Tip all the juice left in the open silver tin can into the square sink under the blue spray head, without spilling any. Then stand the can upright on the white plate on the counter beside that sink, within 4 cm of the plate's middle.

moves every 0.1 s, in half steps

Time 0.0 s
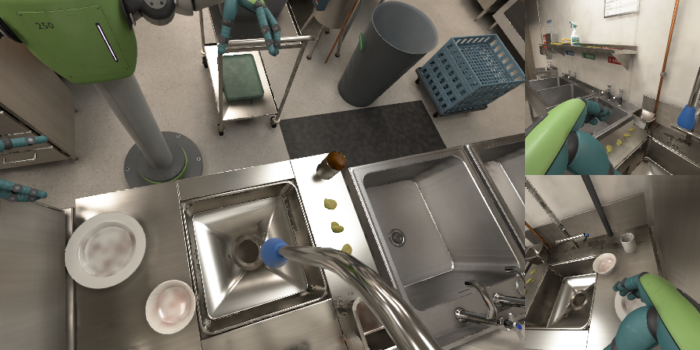C568 R400635301576561523507528404096t515488623i521606624m504606625r487607622l472604602e293651319 L504604365508567427407531519096t515512623i521394624m504394625r487393622l472396602e521623465

hold
L500500497
L503496491497502500500
L505492480493506501500e510518482
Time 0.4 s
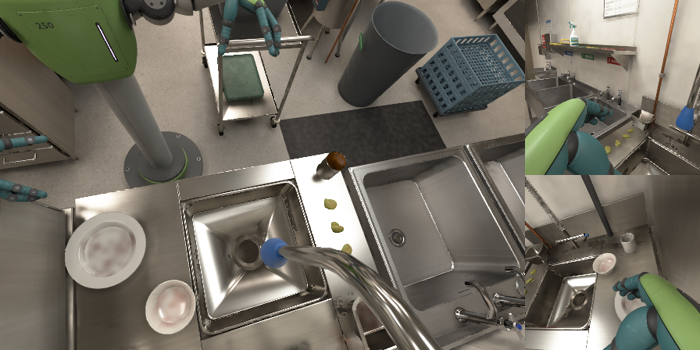C568 R400635301576561523507528404096t515488623i521606624m504606625r487607622l472604602e293651319 L505603363507566425407531519096t515512623i521394624m504394625r487393622l472396602e521623465

L511488469489508506500e515528470
L517484457485510507500e517534463
L524480450479512507500e518544456
L536484443476512510500e516558452
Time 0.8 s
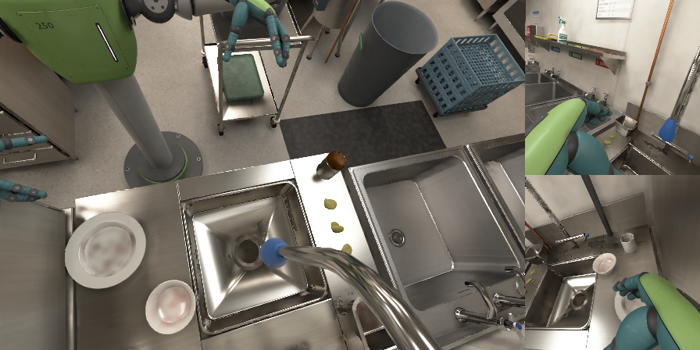C568 R400635301576561523507528404096t515488623i521606624m504606625r487607622l472604602e293651319 L509599353496556417407528523096t515512623i521394624m504394625r487393622l472396602e524630457

L550490440473508513500
L564498440472504514500e507586445
L583514444470500516500e498600448
L603536452470496519500e488612458
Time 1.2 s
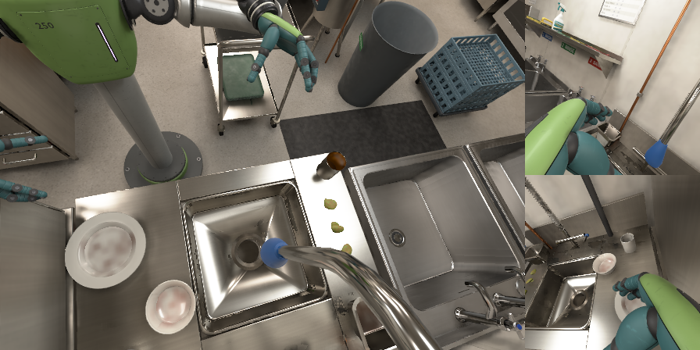C568 R400635301576561523507527404096t515488623i521606624m504606625r487607622l472604602e293651319 L524600340488537408405522521096t515512623i521394624m504394625r487393622l472396602e526648446

L618560465473488519500e474616469
L630588479478482517500e462618479
L640618494482476519500e450620491
L640646514487470516500e439616502
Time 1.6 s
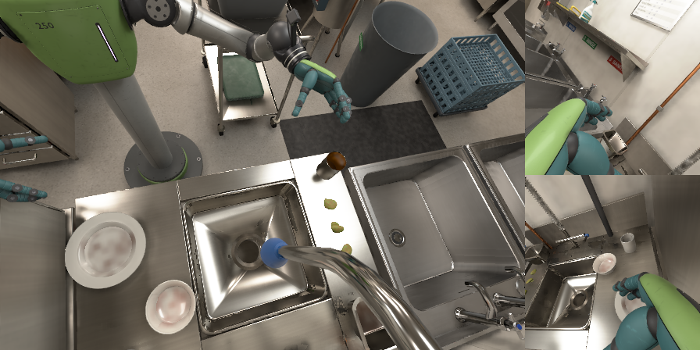C568 R400635301576561523507528404096t515488623i521606624m504606625r487607622l472604602e293651319 L549616336495522403401512508096t515512623i521394624m504394625r487393622l472396602e518673442

L629666534494468514500e431608511
L614680553500468514500e425596519
L594682564506468511500e424582523
L576678574510470510500e424570526
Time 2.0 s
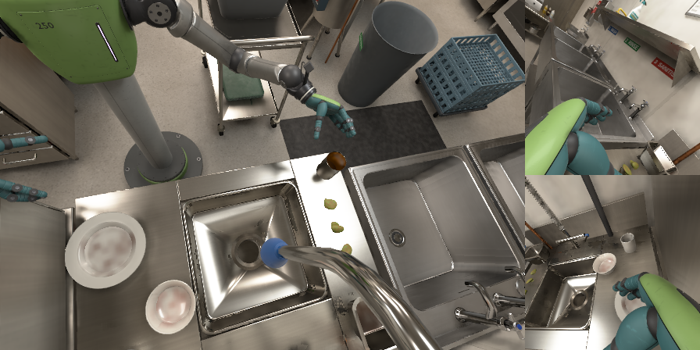C568 R400635301576561523507528404096t515488623i521606624m504606625r487607622l472604602e293651319 L575655346516522404401502485096t515512623i521394624m504394625r487393622l472396602e502694446

L555662579513474507500e430556526
L538648579514478506500e435546526
L523616568511482506500e448532522
L515586554510486504500
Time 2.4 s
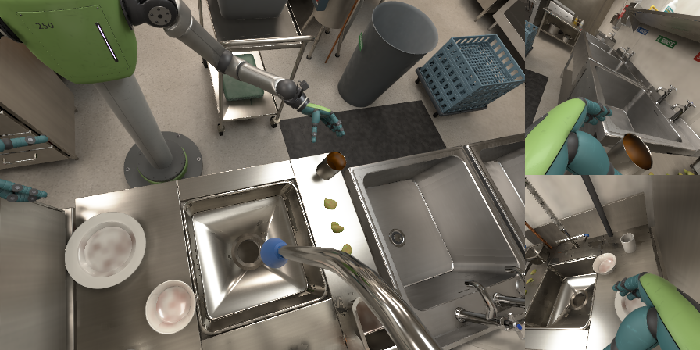C568 R400635301576561523507528404096t515488623i521606624m504606625r487607622l472604602e293651319 L585689364530532410405500468096t515512623i521394624m504394625r487393622l472396602e488704452

L507554532506492503500
L503526517
L501506504
hold
hold
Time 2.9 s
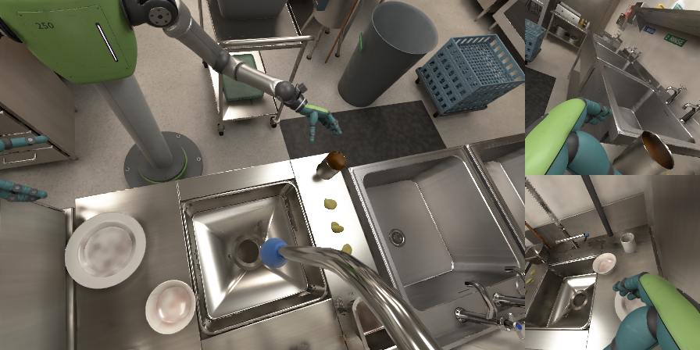C568 R400635301576561523507528404096t515488623i521606624m504606625r487607622l472604602e293651319 L586694367532534412406500465096t515512623i521394624m504394625r487393622l472396602e485706453

L500500497
L503502491
L504508482
L511514466
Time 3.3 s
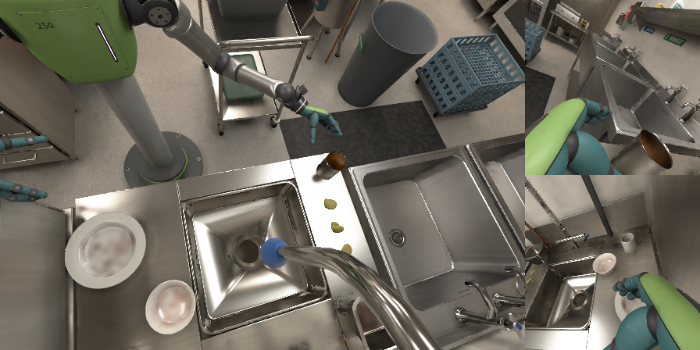C568 R400635301576561523507528404096t515488623i521606624m504606625r487607622l472604602e293651319 L586695365532534412406500466096t515512623i521394624m504394625r487393622l472396602e486706451

L516520452
L519524440
L519524438
L518520442e512498445
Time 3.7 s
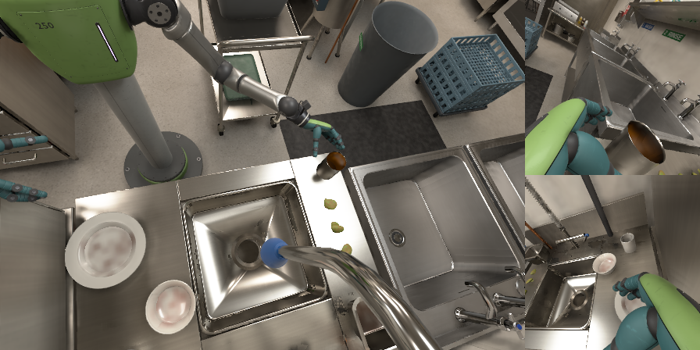C568 R400635301576561523507527404096t515488623i521606624m504606625r487607622l472604602e293651319 L590700353532534412406500466096t515512623i521394624m504394625r487393622l472396602e488707439

L516516449e512494450
L515510459e511494457
L512506467e508494466
L508504477e505496474
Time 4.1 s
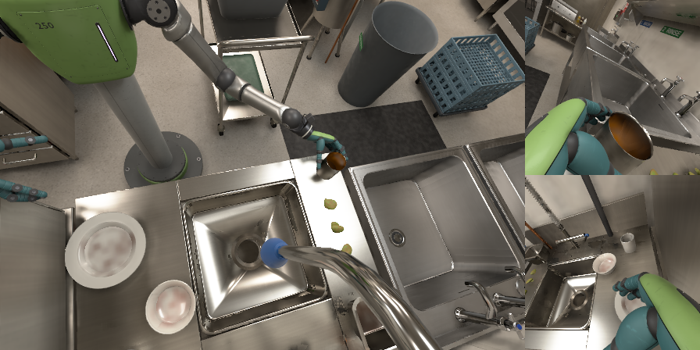C568 R400635301576561523507527404096t515488623i521606624m504606625r487607622l472604602e293651319 L594702343532534412406500466096t515512623i521394624m504394625r487393622l472396602e491705430

L504504487e501498484
L503502494e501498493
Le501500499
L500498500
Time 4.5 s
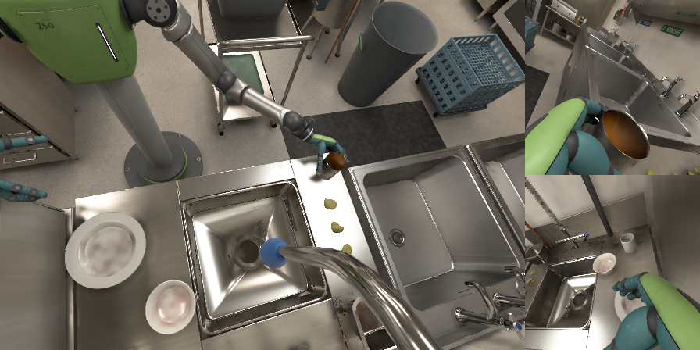C568 R400635301576561523507528404096t515488623i521606624m504606625r487607622l472604602e293651319 L594702341532534412406500466096t515512623i521394624m504394625r487393622l472396602e491705428

hold
Lt500498501i500502501m500503500r500503500l500502501
Lt500496501i500505501m500505500r500505500l500503502
Lt500496501m500505500r500505500
Lt500494501i500506500m500505500r500505500
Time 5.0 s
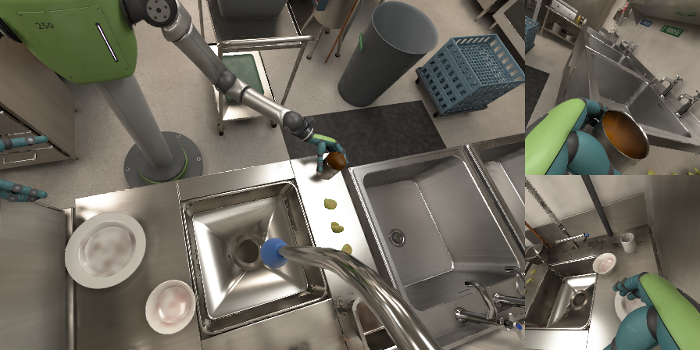C568 R400635301576561523507528404096t515488623i521606624m504606625r487607622l472604602e293651319 L594702341532534412406500466096t515509624i521398625m504397625r488397622l472398603e491705428

Lt500494500i500505500m500505500r500505500l500503502
Lt500495500i500505500m500505500r500505500l500504502
Lt500496500i500505500m500505500r500505500
Lt500495500i500505500m500505500r500505500l500502501
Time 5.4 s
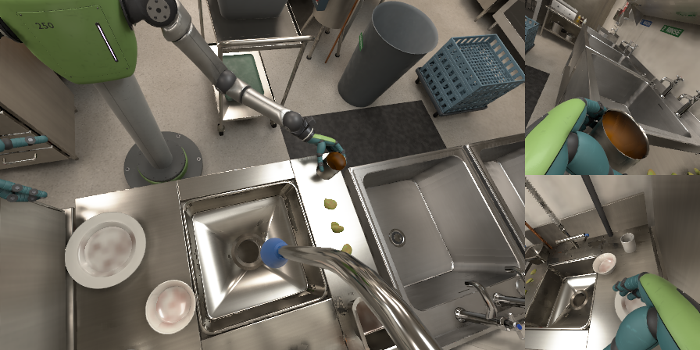C568 R400635301576561523507528404096t515488623i521606624m504606625r487607622l472604602e293651319 L594702341532534412406500466082t515502624i521406625m504404625r488404622l472402606e491705428

Lt500495500i500505500m500505500r500505500l500502501
Lt500495500i500505500m500505500r500505500
Lt500495500i500505500m500505500r500505500l501503501
Lt499500500i500505500m500505500r500505500l501504502
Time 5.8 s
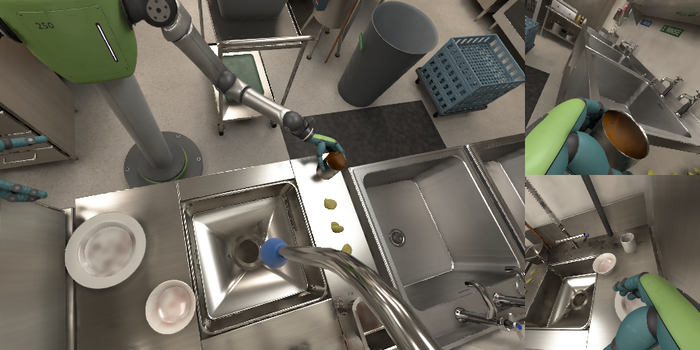C568 R400635301576561523507528404096t515488623i521606624m504606625r487607622l472604602e293651319 L594702341532534412406500466071t515497624i521412625m504410625r488410621l472405607e491705428

Lt500499500i500501500m499500500r500501500l500504502
Lt500490500i500504500m500501500r500501500l500508502
Lt501479500i500507500m500502500r500501500l500507501
Lt501475499i500510500m500506500r500503500l500504500
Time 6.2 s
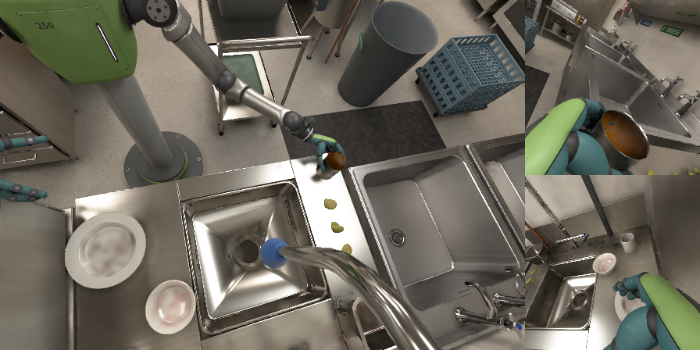C568 R400635301576561523507528404096t515488623i521606624m504606625r487607622l472604602e293651319 L594702341532534412406500466068t515495624i521413625m504411625r488411621l473415610e491705428

L500498500t501478499i500511500l499499499
L500490500t500478498i500513499m500508499r500504500l499499498
L500478500l499494498
L500462500i500513500
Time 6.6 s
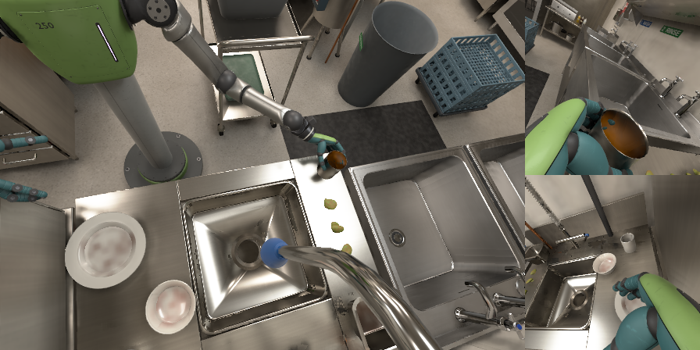C568 R400635301576561523507528404096t515488623i521606624m504606625r487607622l472604602e293651319 L594700341532534412406500465066t515494624i521414625m504412625r487411621l473415610e491705428

L500452500l500499500
L500456500
L500472500
L500484500
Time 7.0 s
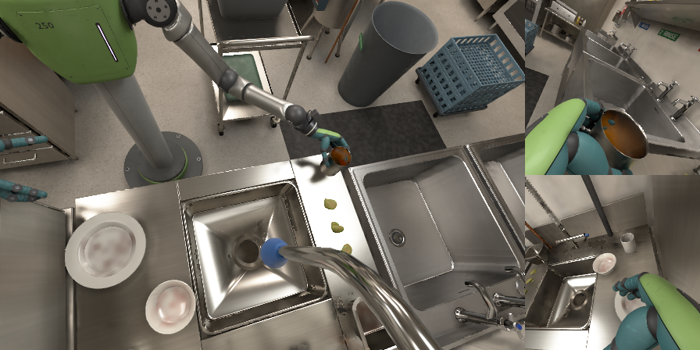C568 R400635301576561523507528404096t515488623i521606624m504606625r487607622l472604602e293651319 L594692341532534412406500465066t515494624i521414625m504412625r487411621l472414610e493703428

hold
hold
hold
L491500492504502499500
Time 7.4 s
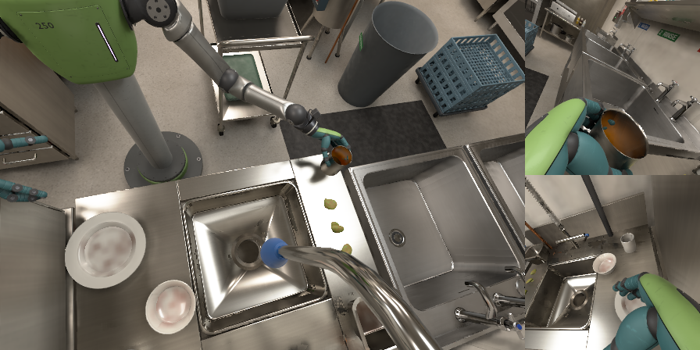C568 R400635301576561523507528404096t515488623i521606624m504606625r487607622l472604602e293651319 L594691341532534412406500466066t515494624i521414625m504412625r487411621l472414610e494703428

L481498482507504496500
L467496471511508491500e500500503
L454498458517512489500e500500503
L441498445522514486500e500500497
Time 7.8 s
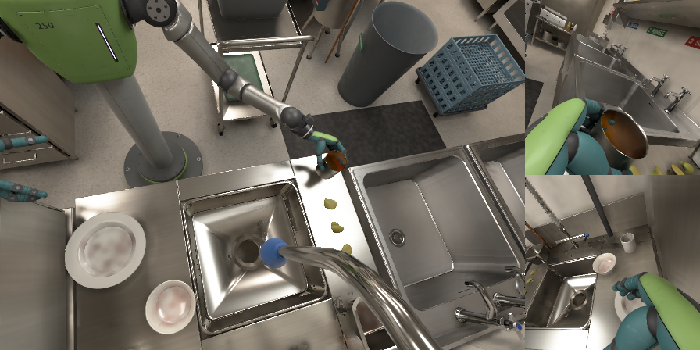C568 R400635301576561523507528404096t515488623i521606624m504606625r487607622l472604602e293651319 L587691335530540413405508471066t515494624i521414625m504412625r487411621l472414610e493703428

L433498437527518484500e500500492
L427496434528520483500e503498489
L427496434528518483500e506496486
L424496431528518483500e507492482
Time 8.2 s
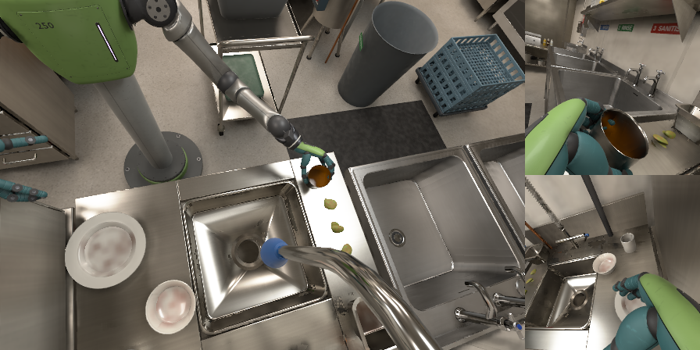C568 R400635301576561523507528404096t515488623i521606624m504606625r487607622l472604602e293651319 L572691321525554419404525488066t515494624i521414625m504412625r487411621l472414610e493703425

L429498433528518483500
L431498436528518483500
L433500437527518481500
L439504443528518480500
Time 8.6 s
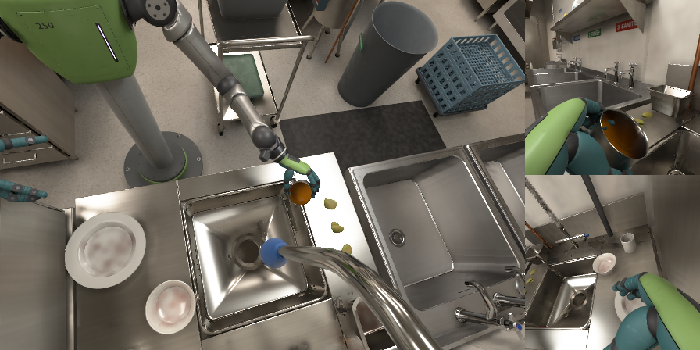C568 R400635301576561523507528404096t515488623i521606624m504606625r487607622l472604602e293651319 L556691307523567429408539507066t515494624i521414625m504412625r487411621l472414610e494701418

L447508451527514479500
L459510459525512477500e505490477
L464514465527510476500e508488480
L471516469525508474500
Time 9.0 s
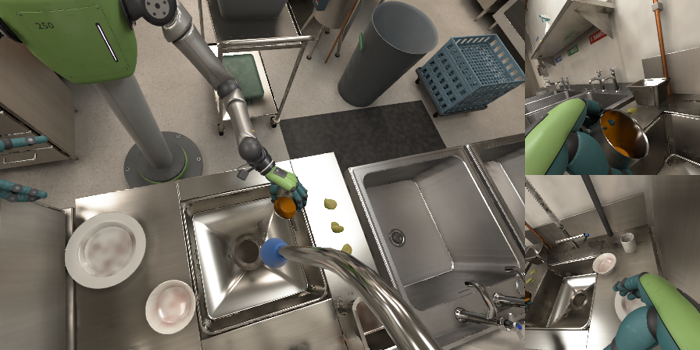C568 R400635301576561523507528404096t515488623i521606624m504606625r487607622l472604602e293651319 L547693299528575440416550523066t515494624i521414625m504412625r487411621l472414610e495699413

L473516473525508474500
L479516479525506474500
L484514485524504473500
L487514487524502473500
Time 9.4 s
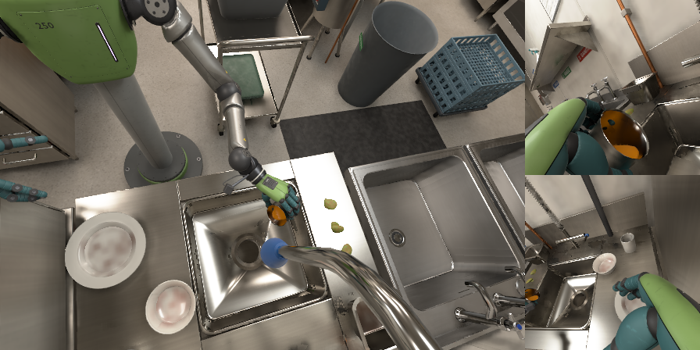C568 R400635301576561523507528404096t515488623i521606624m504606625r487607622l472604602e293651319 L542698294543578454431561538066t515494624i521414625m504412625r487411621l472414610e495698409

L490510490524502473500
L491506494522500474500
L491504494522500474500
L490498493521500476500
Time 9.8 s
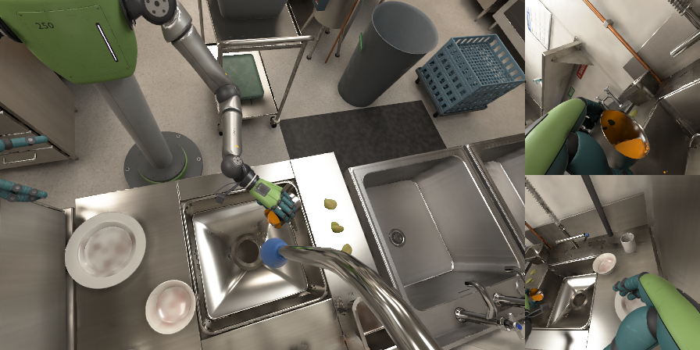C568 R400635301576561523507528404096t515488623i521606624m504606625r487607622l472604602e293651319 L541699293559574467444566550066t516494624i521414625m504412625r487411621l472414610e495697406

L491496492520500477500
L491496492521500479500e506488486
L491494492522500477500
L491492492521500476500
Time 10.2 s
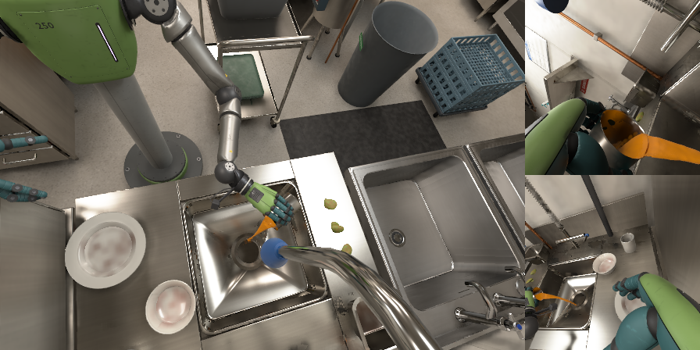C568 R400635301576561523507528404096t515488623i521606624m504606625r487607622l472604602e293651319 L539698291571567478456567560066t516494624i521414625m504412625r487411621l472414610e495695402

L489496492522500474500
L489494492524500473500
L489492492524500473500
L489488489525500471500
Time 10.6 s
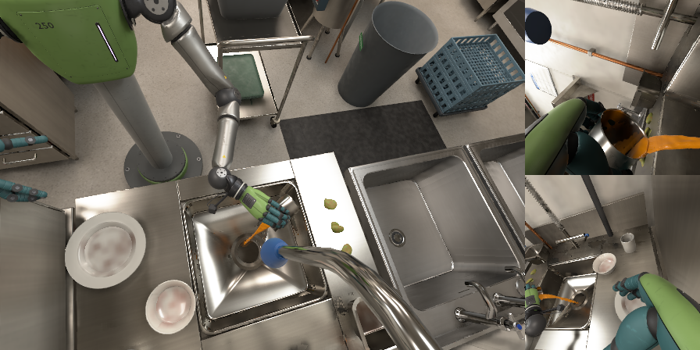C568 R400635301576561523507528404096t515488623i521606624m504606625r487607622l472604602e293651319 L537696290584554489469563571066t516494624i521414625m504412625r487411621l472414610e495694399

L487486487524500473500
L487486490524500473500i499512499r501504500l500499500
L487484490524500473500
L490484490521502476500
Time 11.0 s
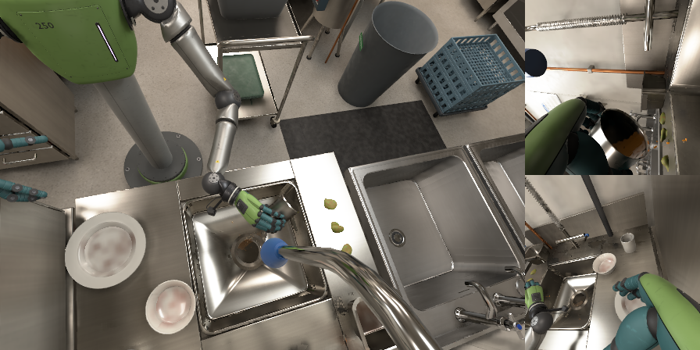C568 R400635301576561523507528404096t515488623i521606624m504606625r487607622l472604602e293651319 L535692288593536498481554582066t516494624i521414625m504412625r488411621l472413610e495692395

L491484492518500479500
L494490494514500486500
L496494496508500491500e507490496
L499496499
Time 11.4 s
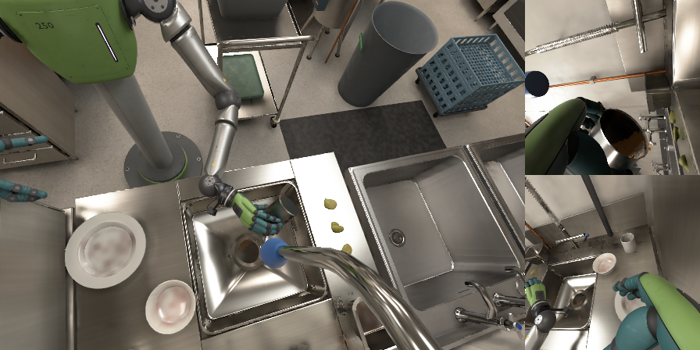C568 R400635301576561523507528404096t515488623i521606624m504606625r487607622l472604602e293651319 L534689287597524501488547588066t516494624i521414625m504412625r488411621l472413610e495690393

hold
hold
L501502501497500503500
L503502503493500507500
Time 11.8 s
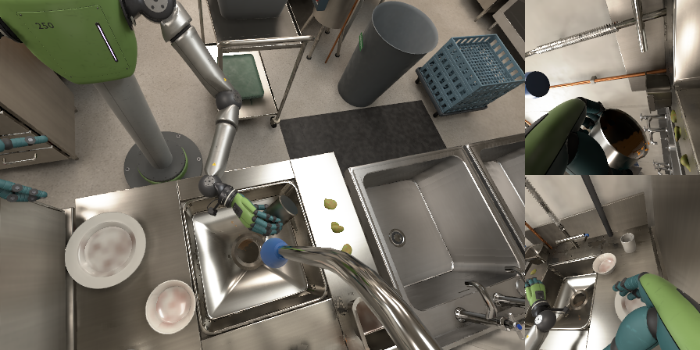C568 R400635301576561523507528404096t515488623i521606624m504606625r487607622l472604602e293651319 L534689287597525501487547587066t516494624i521414625m504412625r488411621l472413610e496690393

L504504504489500514500
L507506507485500519500
L511508508480500523500
L513510510478500526500
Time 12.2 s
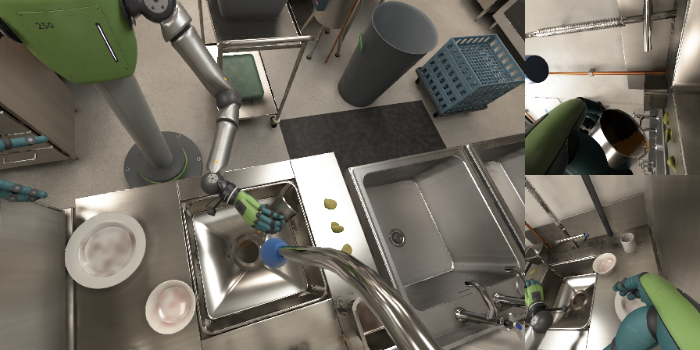C568 R400635301576561523507528404096t515488623i521606624m504606625r487607622l472604602e293651319 L535690288593537497481554582066t516494624i521414625m504412625r488411621l472413610e496691395

L513510513475500529500
L511506511475500529500
L511504511475500529500
L513502510476500527500
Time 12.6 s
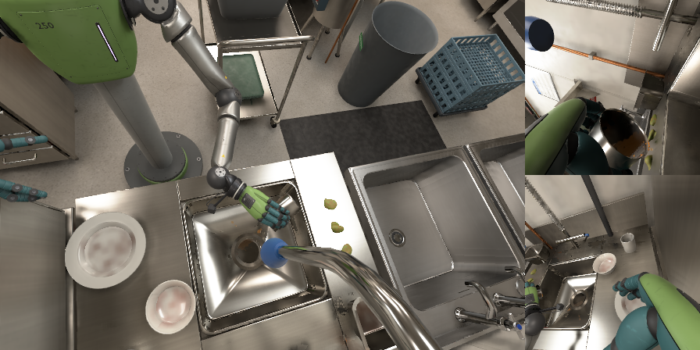C568 R400635301576561523507528404096t515488623i521606624m504606625r487607622l472604602e293651319 L537693290584553489469562572066t516494624i521414625m504412625r488411621l472413610e496693399

L514502511476500527500
L511502511475500529500
L510500510476500527500e504504516
L509498508475500529500e504502516
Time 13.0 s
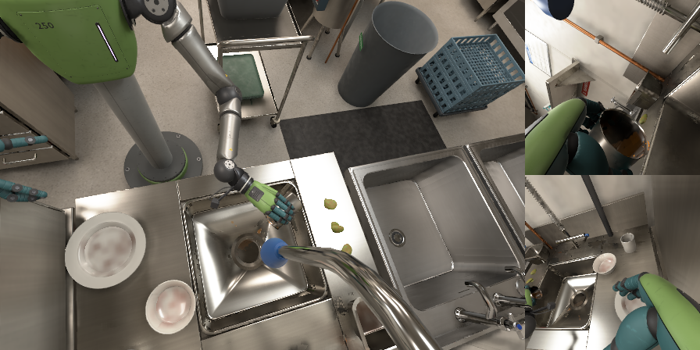C568 R400635301576561523507528404096t515488623i521606624m504606625r487607622l472604602e293651319 L539694292569568477454567559066t516494624i521414625m504412625r488411621l472413610e496695403

L500494506475500529500
L486492503478502529500
L463490498479506527500
L442486491480510528500
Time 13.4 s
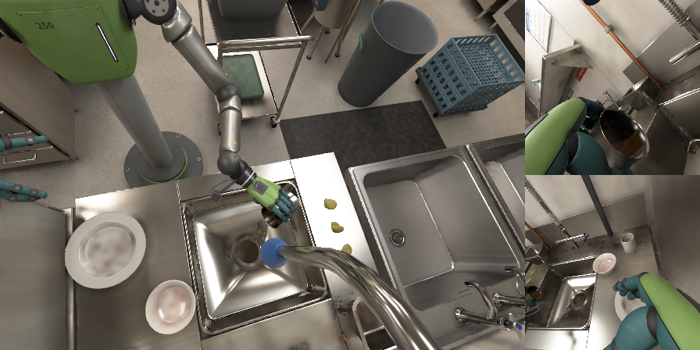C568 R400635301576561523507528404096t515488623i521606624m504606625r487607622l472604602e293651319 L535692292552576462441564548066t516494624i521414625m504412625r488411621l472413610e495697405

L425484485482514530500
L414480482482514530500e480514495
L406480481483516528500e477514492
L404480478483516528500e472516489
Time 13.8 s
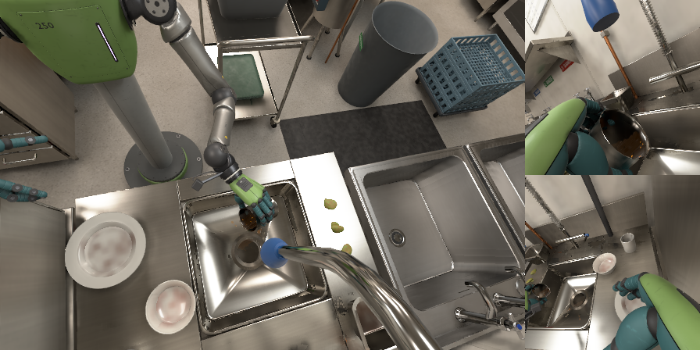C568 R400635301576561523507528404096t515488623i521606624m504606625r487607622l472604602e293651319 L516688288530580447432556547066t516494624i521414625m504412625r488411621l472413610e490700404

L404482478482516530500e466518486
L405482480483516528500e465518488
L402484480483516528500e463518486
L401486478483516528500
